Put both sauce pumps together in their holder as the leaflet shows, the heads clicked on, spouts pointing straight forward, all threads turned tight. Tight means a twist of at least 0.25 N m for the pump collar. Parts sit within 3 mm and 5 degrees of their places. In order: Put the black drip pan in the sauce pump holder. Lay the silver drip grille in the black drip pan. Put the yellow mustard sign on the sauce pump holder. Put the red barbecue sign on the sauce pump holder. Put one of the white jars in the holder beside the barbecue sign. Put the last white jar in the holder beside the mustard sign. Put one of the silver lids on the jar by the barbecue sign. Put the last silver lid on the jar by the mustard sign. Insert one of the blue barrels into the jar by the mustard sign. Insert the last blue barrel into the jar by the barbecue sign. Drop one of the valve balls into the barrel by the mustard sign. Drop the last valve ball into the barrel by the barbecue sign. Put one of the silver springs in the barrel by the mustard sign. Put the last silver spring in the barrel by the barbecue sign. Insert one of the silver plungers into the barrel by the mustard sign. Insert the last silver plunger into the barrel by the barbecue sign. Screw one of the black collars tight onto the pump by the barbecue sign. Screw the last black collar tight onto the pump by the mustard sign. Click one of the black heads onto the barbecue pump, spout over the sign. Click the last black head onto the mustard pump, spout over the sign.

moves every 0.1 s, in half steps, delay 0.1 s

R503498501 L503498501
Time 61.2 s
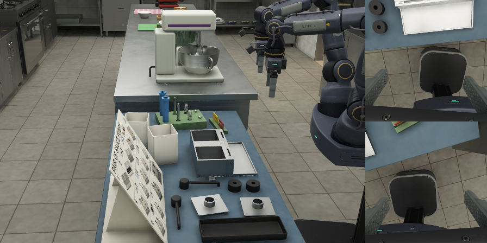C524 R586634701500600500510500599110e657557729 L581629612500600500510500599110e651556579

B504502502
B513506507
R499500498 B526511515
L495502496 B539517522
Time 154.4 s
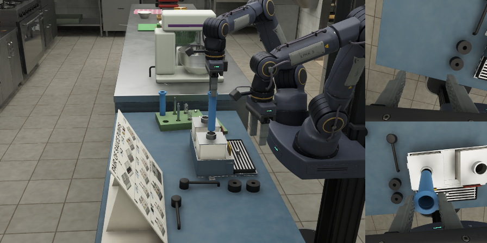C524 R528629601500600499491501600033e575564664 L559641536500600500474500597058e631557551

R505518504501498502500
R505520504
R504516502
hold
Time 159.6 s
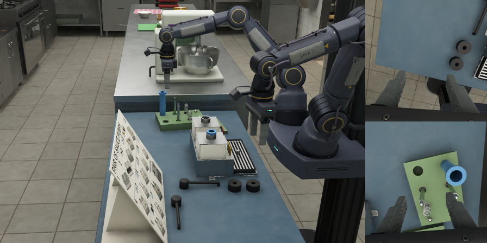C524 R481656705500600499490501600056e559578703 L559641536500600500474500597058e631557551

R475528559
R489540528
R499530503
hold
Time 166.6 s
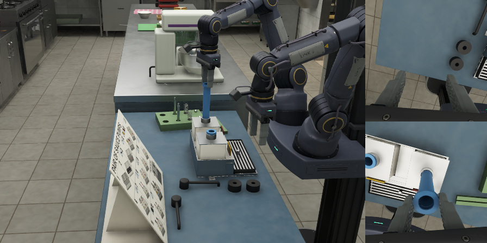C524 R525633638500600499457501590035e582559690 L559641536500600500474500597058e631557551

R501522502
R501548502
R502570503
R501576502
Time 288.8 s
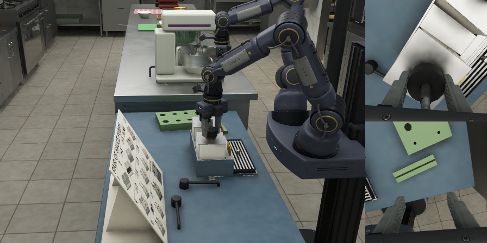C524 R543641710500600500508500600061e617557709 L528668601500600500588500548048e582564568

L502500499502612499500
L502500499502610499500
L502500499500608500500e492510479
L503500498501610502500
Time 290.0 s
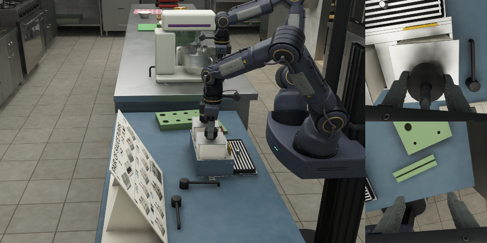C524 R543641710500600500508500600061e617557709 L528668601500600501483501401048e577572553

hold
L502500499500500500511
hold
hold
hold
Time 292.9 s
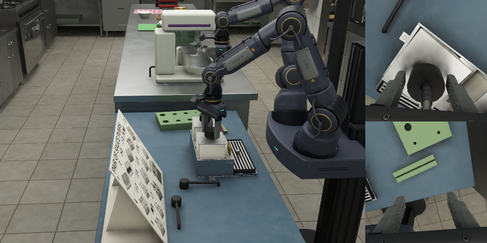C524 R543641710500600500508500600061e617557709 L528669601501600500433500574059e586561583

L502500499500388500500
L503498498500388500500
L502498499500390500500
L502498499499390498500
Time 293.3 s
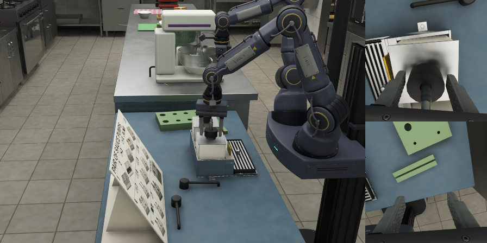C524 R543641710500600500508500600061e617557709 L528669601500600501400500503059e588561591

L502498499500388500500
L502500499500392500500
L503500498500392500500
L502500499500390500500
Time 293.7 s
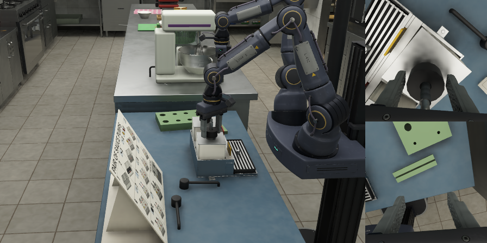C524 R543641710500600500508500600061e617557709 L528669601501600501427501431059e590562601

L502500499500396500500e508518560
L502498499500432500500
L502498499500474500500
hold
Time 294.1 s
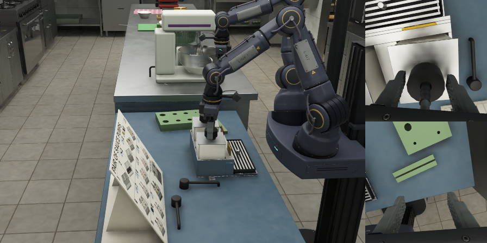C524 R543641711500600500508500600061e617557709 L528669601500600501486501401059e591565611

hold
L502498499500502500476
hold
hold
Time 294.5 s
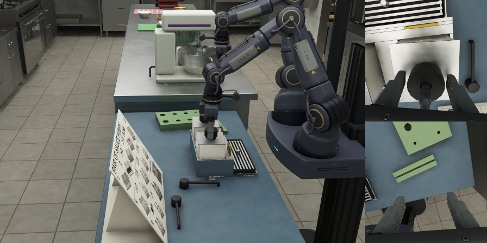C524 R543641710500600500508500600061e617557709 L528668601500600501488501401059e591565611

L503500498
hold
hold
L503500498500508500500
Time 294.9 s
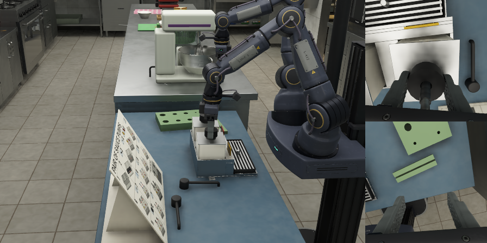C524 R543641710500600500508500600061e617557709 L528668601500600501488501401048e591565611

L503500498500544500500
L503500498500584500500
L503500498500606500500
L503500498500608500500
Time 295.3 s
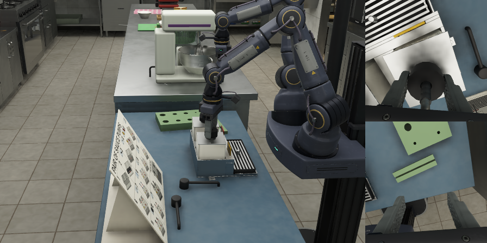C524 R543641710500600500508500600061e617557709 L528668601501600501451501413048e591564607

L503500498501610502500
L502500496501610502500
L501500497501612502500
L501500497501610502500
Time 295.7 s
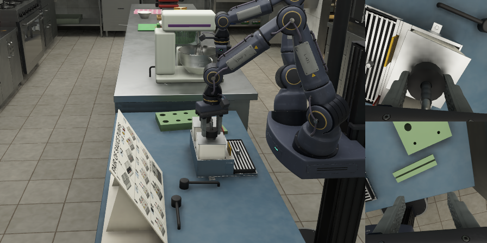C524 R543641711500600500508500600061e617557709 L528669601501600500404501473048e589562597

L502500499501610502500
L502500499501608502500
L502500499503608501500
L502500499503612501500
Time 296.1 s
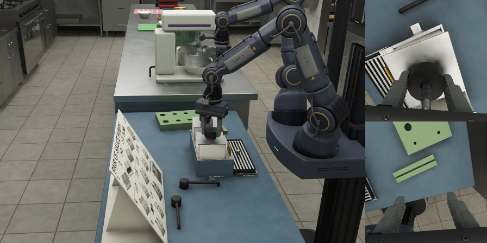C524 R543641710500600500508500600061e617557709 L528669601501600500413501549048e587561589

L502502499503610501500
L502502499503608501500
L502502499503608501500
L500502500503610501500
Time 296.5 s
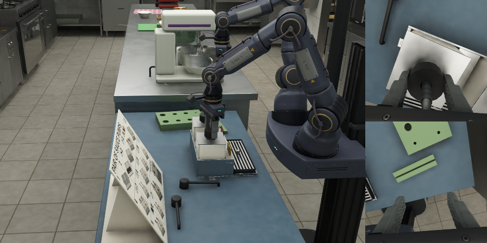C524 R543641710500600500508500600061e617557709 L528669601501600499472501596048e586561581

L500502500503612501500
L501502502503608501500
L503502501502608499500
L503502501502610499500
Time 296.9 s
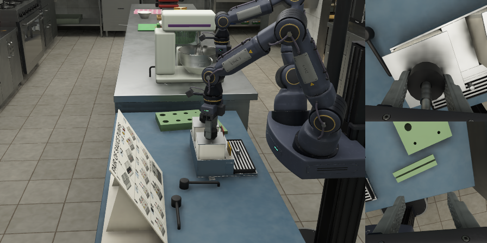C524 R543641710500600500508500600061e617557709 L528669601500600499549501587048e584563574

L503502501502610499500
L503502501502610499500
L503502501502610499500
L504502502502610499500
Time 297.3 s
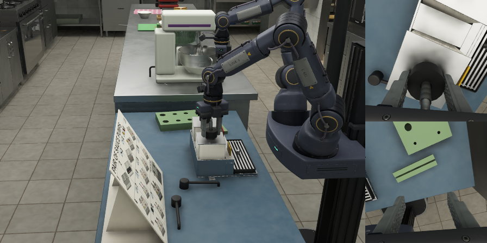C524 R543641710500600500508500600061e617557709 L528669601499600499596501527048e582564568

L504502502502610499500
L504502502502610499500
L503502501501610497500
L503502501501610497500
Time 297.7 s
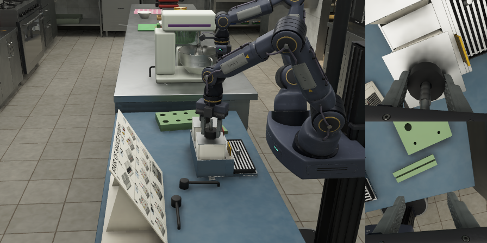C524 R543641710500600500508500600061e617557709 L528669601499600500587501452048e580567562

L504502500502610499500e489514481
L504502500500610500500
L504502500500612500500
L503502501500602500500
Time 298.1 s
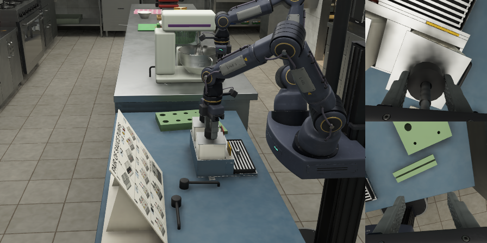C524 R543641710500600500508500600061e617557709 L528669601500600501527501404048e579569557

L503502501500566500500
hold
L503500501500508500500
hold
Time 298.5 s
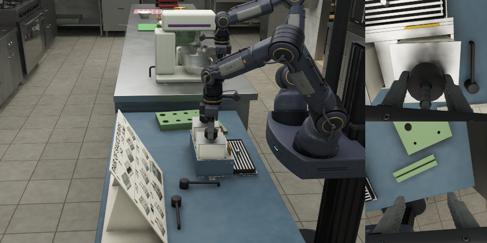C524 R543641710500600500508500600061e617557709 L528669601500600501490501401048e577571554

hold
L503500501500512500500
L503500501500520500500
L501500502502518499500
hold
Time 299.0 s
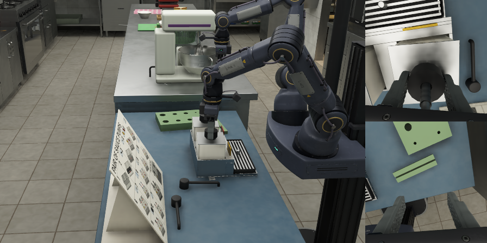C524 R543641710500600500508500600061e617557709 L528669601500600500484500401048e577572554

hold
L501500502501504502500
hold
hold
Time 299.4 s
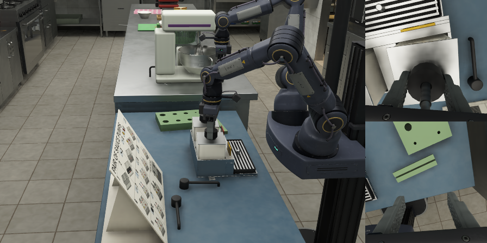C524 R543641710500600500508500600061e617557709 L528669601501600500480500402047e577572554

L503500501501510502500
L503500501501518502500
L503500501502516499500
hold
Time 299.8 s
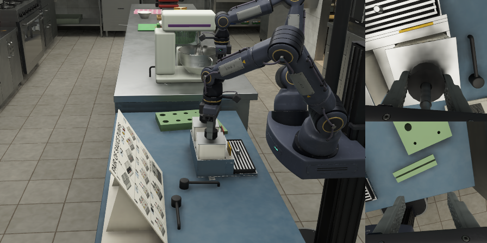C524 R543641710500600500508500600061e617557709 L528669601500600500475500403047e577572553

hold
L501500502501500502500
L500500500501494502513
hold
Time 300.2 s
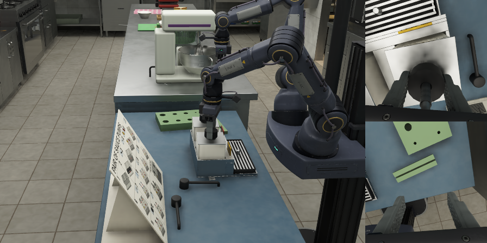C524 R543641710500600500508500600061e617557709 L528669601500600500475500403047e577572553

hold
hold
hold
hold
hold
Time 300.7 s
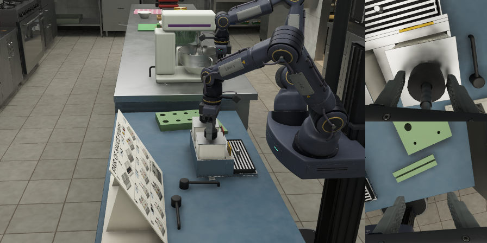C524 R543641710500600500508500600061e617557709 L528669601500600501477501403060e577572553

hold
L502500499500456500500
L502500499500414500500
L503498501500396500500
L503498501500392500500
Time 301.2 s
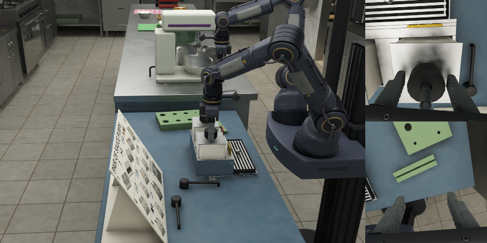C524 R543641710500600500508500600061e617557709 L528670601500600501505501400060e577571555

L502498499500392500500
L502498499500394500500
L502498499500392500500
L502498499500392500500
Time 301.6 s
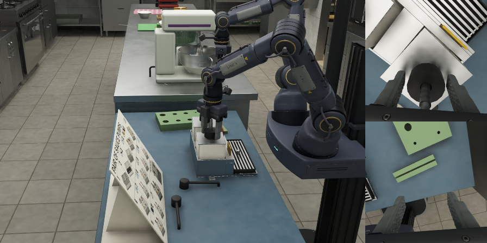C524 R543641710500600500508500600061e617557709 L528669601500600501573501432060e579568560

L503498498499392498500
L502498499499392498500
L502500499500394500500
L502500499500392500500
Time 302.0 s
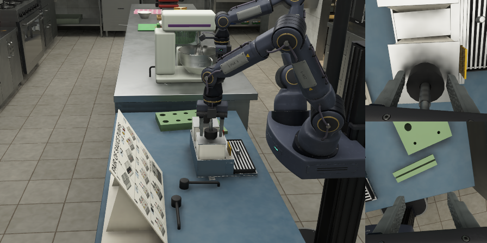C524 R543641710500600500508500600061e617557709 L528669601500600500600500502060e581565565

L503498498500392500500
L502494499500400500500
L502470499500434500500
L502440499500474500500
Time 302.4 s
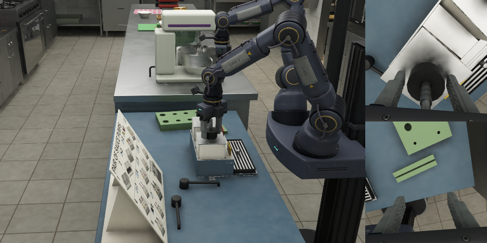C524 R543641710500600500508500600061e617557709 L528669601500600500567500575060e584563571

L500416496500494500500
L497412490500496500500
L483424475500484500500
L471444459500472500500
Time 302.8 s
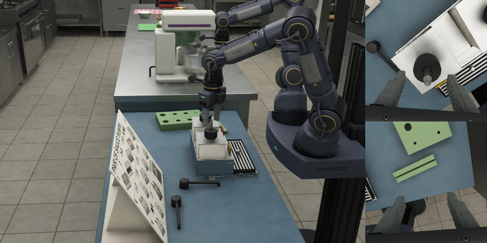C524 R543641710500600500508500600061e617557709 L527654600500600500562500579060e590560569

L463472445499464498500
L459490443500462500497
L459504443500460500500
L458510441498460501500
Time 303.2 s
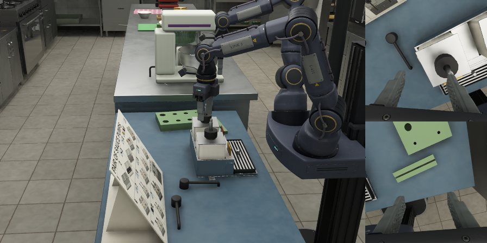C524 R543641710500600500508500600061e617557709 L520647591500600500542500591060e589560567

L458516441498462501500
L458522441498460501500
L461532446500462500500
L465544449501464502500
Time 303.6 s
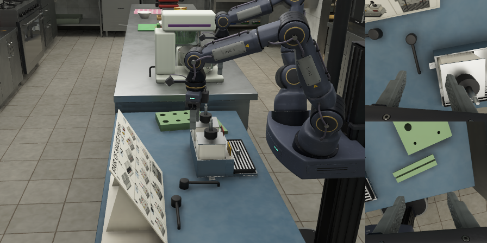C524 R543641710500600500508500600061e617557709 L511650579501600500514500599057e583564567

L469562456501470502500
L478576467498478501500
L487580482498488501500
L496578493
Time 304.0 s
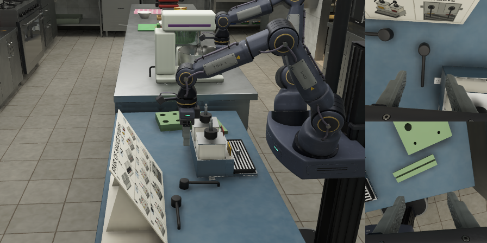C524 R543641710500600500508500600061e617557709 L504662570501600500493500600057e574570567

L502576496501498502500
L503576498
L502574499
L503574501
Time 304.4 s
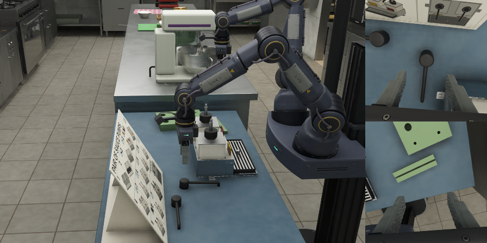C524 R543641710500600500508500600061e617557709 L503679569500600500490500600057e568575567

L503568501
L502556499
L502532499
hold
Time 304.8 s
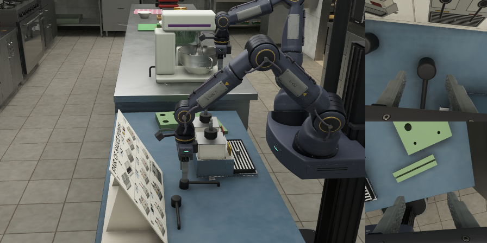C524 R543641710500600500508500600061e617557709 L503693569500600500490500600057e562582567

hold
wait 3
L500498500
hold
L501498502
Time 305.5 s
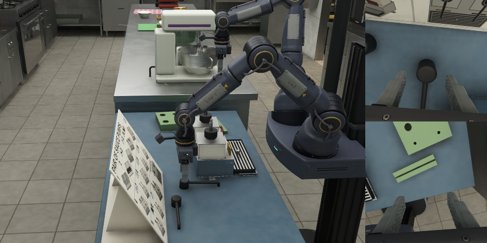C524 R543641710500600500508500600061e617557709 L503694569500600500490500600057e561582567

hold
hold
hold
L503512498
L504526500
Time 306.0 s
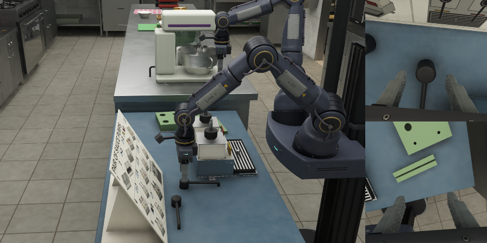C524 R543641710500600500508500600061e617557709 L503694569500600500490500600057e561582567

L504536500
L502534499
L502532499
L502528499
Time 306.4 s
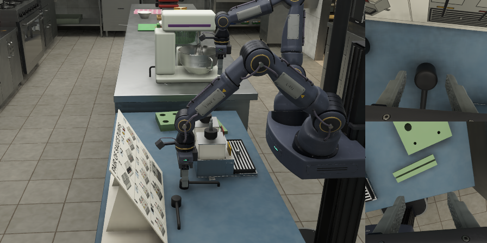C524 R543641710500600500508500600061e617557709 L504701569500600500490500600057e558586567

L503516501500502500500
hold
hold
L502498499500500500463
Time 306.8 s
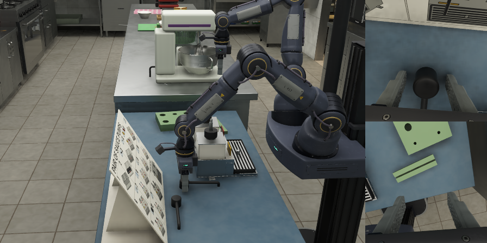C524 R543641710500600500508500600061e617557709 L504705569500600500491500600057e557588567

hold
hold
hold
hold
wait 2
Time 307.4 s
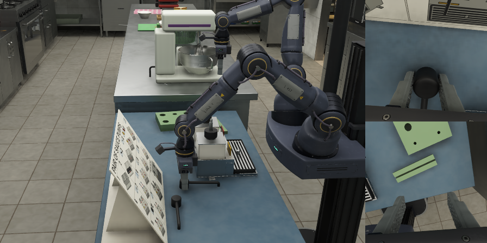C524 R543641710500600500508500600061e617557709 L504705569500600500491500600033e557588567

hold
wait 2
L500470500
L500442500
L502416499
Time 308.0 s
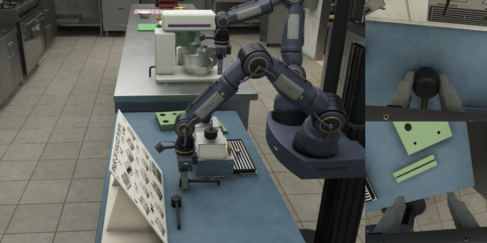C524 R543641710500600500508500600061e617557709 L503701569500600500491500600033e557587567

L504408500
L502398499
L503402501
L503400501
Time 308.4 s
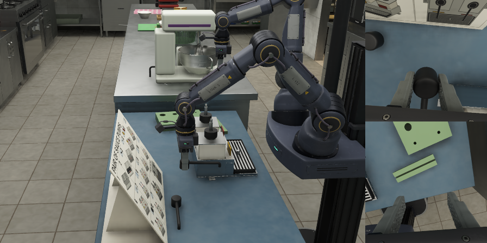C524 R543641710500600500508500600061e617557709 L504682569500600500491500600033e566578567

L504400507
L507402519
L513406537
L521424559501500497500e531474528
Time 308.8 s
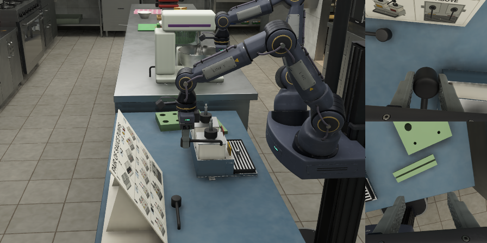C524 R543641710500600500508500600061e617557709 L504662572500600500491500600033e574570567

L526438580
L528458595501498497500
L533472602500498496500
L535482605500500496500
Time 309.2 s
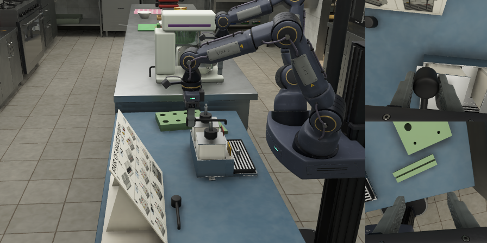C524 R543641710500600500508500600061e617557709 L509651589502600500490500600033e580565573

L534484603
L534484603501500497500
L535484605
L533484602501500497500
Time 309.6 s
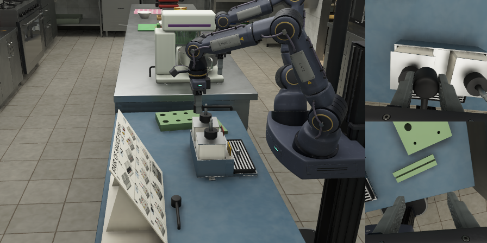C524 R543641710500600500508500600061e617557709 L516647611504600500490501600033e582563581

L533484602502500496500
L531486600
L530490594501500497500
L521508562
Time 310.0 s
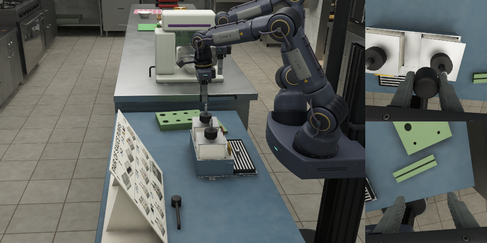C524 R543641710500600500508500600061e617557709 L522645632506600500490501600033e583564591

L512526532
L505522509
L503510501
hold
